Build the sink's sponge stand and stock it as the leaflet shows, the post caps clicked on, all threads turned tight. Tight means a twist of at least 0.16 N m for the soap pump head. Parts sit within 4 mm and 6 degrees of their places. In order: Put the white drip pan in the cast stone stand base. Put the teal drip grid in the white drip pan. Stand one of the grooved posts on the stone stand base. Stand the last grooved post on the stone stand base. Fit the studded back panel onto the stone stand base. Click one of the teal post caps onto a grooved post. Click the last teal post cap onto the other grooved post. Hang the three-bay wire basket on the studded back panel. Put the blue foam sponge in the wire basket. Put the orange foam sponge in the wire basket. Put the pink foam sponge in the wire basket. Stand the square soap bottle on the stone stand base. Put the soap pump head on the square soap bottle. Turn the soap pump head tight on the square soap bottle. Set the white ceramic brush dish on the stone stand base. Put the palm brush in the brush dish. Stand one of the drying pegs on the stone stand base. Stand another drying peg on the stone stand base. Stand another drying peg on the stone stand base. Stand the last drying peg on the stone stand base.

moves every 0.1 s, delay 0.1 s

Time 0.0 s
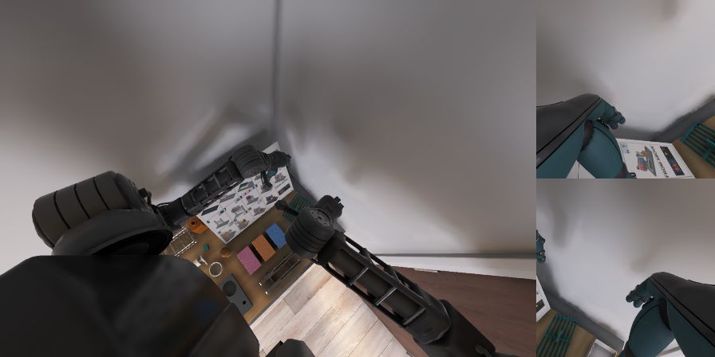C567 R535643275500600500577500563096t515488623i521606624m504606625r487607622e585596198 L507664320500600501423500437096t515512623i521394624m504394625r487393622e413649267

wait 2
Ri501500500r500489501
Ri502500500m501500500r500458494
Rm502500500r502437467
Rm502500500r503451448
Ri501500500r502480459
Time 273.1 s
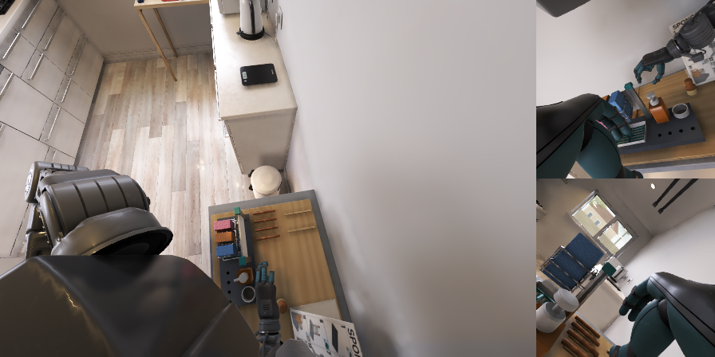C567 R500684238508577563483438577042t515519624i524576626m506576625r490540566e538626114 L417665220520598506418520446052t515487625i523419626m507420625r490460566e372608292

R504511498495485490500e449500490
R506515488491486493500e448498491
R509516482487485494500e470498496
R514517478483482495500e497500500
R515516475481480497500e517503504
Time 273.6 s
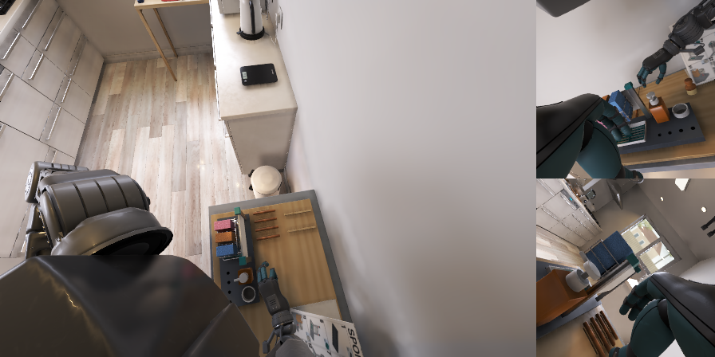C567 R504689237505582557447454571046t515516624i524577625m506577625r490540567e521626111 L417665220520598506418520446052t515487625i523419626m507420625r490460566e372608292

R517512471479478498500e531504506
R517509467478477497500e537503508
R517504463478476496500
R515500460479476495500
R512496463482480495500
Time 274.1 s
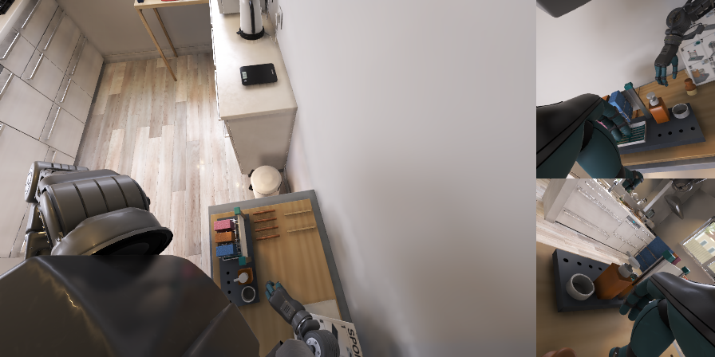C567 R513697219496598520417485554046t515516624i524577625m506577625r490540567e535626114 L417665220520598506418520446052t515487625i523419626m507420625r490460566e372608293

R507496471487485496500
R503497484493492498500
R501499494497497499500
R499500499
hold
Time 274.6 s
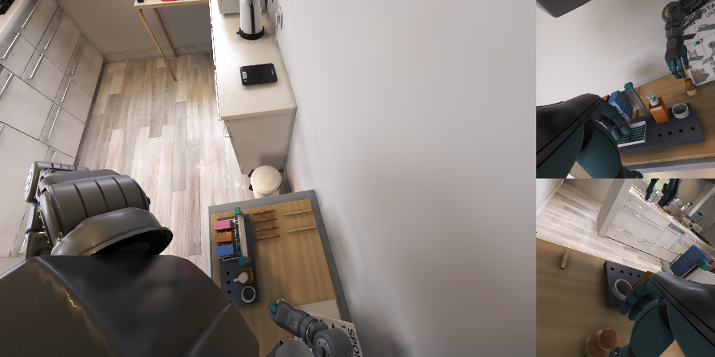C567 R517695206500600500406500535046t515516624i524577625m506577625r490540567e544624115 L417665220520598506418520446052t515487625i523419626m507420625r490460566e372608293

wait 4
R499500500
hold
hold
hold
R500513500500499500500
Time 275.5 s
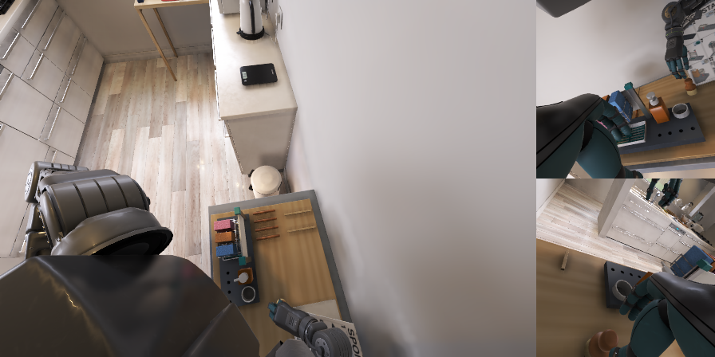C567 R517695206500600500406500535046t515516624i524577625m506577625r490540567e544624115 L417665220520598506418520446052t515487625i523419626m507420625r490460566e372608293

R501526500
R501529500
R500524500
R500514499
hold
